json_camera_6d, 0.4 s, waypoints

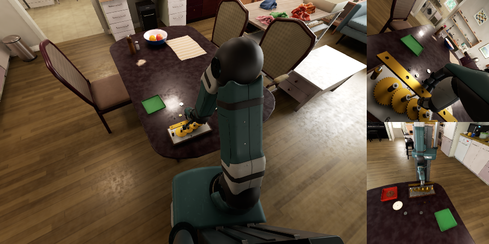R 40 -11 869, 8 49 87, -38 -79 48, 19, tips 15 29 124, 24 62 126, 7 63 125. Base. Camera 863, 0 -54 -84
{"arm": {"position": [0.040, -0.011, 0.869], "rotation": [-0.920, 0.372, -0.121, -0.383, -0.791, 0.478], "gripper": 0.019, "thumb": [0.015, 0.029, 0.124], "index": [0.024, 0.062, 0.126], "middle": [0.007, 0.063, 0.125]}, "base": [0.000, 0.000, 0.000]}

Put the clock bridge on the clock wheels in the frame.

{"arm": {"position": [0.040, -0.009, 0.873], "rotation": [-0.921, 0.372, -0.118, -0.381, -0.791, 0.479], "gripper": 0.004, "thumb": [0.017, 0.051, 0.117], "index": [0.022, 0.051, 0.122], "middle": [0.006, 0.053, 0.121]}, "base": [0.000, 0.000, 0.000]}
